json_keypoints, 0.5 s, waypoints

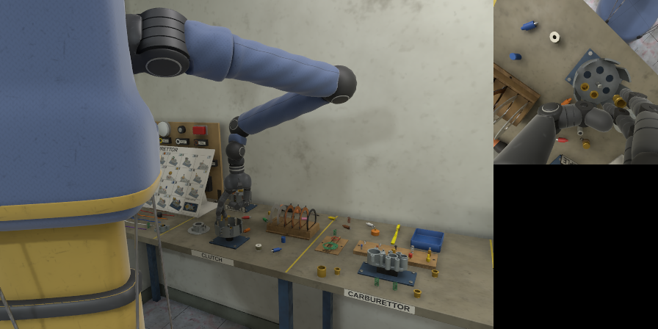R 527 -426 111, 3 -2 -100, 0 100 -2, 22, tips 0 31 124, 15 88 177, -15 63 179. Base. Camera -859 -368 632, 97 -7 -22, -8 -100 -4
{"arm": {"points": [523.8, -423.3, 231.2, 527.2, -446.7, 111.7, 527.2, -405.1, 110.9], "thumb": [0.0, 31.2, 124.4], "index": [15.2, 88.1, 176.7], "middle": [-15.2, 62.5, 178.8]}, "base": [0.0, 0.0, 0.000]}

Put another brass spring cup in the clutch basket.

{"arm": {"points": [525.3, -429.4, 201.7, 528.6, -452.6, 82.2, 528.6, -411.2, 81.4], "thumb": [0.0, 31.2, 124.3], "index": [15.2, 71.4, 181.6], "middle": [-15.2, 78.9, 175.7]}}
